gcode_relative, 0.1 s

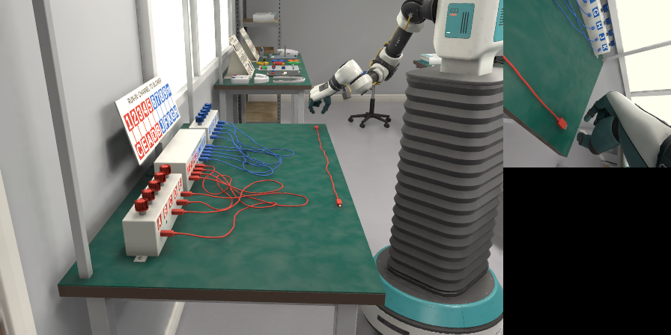R 218 -466 76, -37 -38 -85, 72 -69 0, 12, tips 15 28 125, 15 66 125, 6 44 75, -10 40 66, -21 39 59. Base. Camera 1607 720 507, -61 -71 -35, -75 66 -1

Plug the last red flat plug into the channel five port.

G91 G1 X0.2 Y-0.1 Z-0.7 A0.0 B0.0 C0.0 S11.7
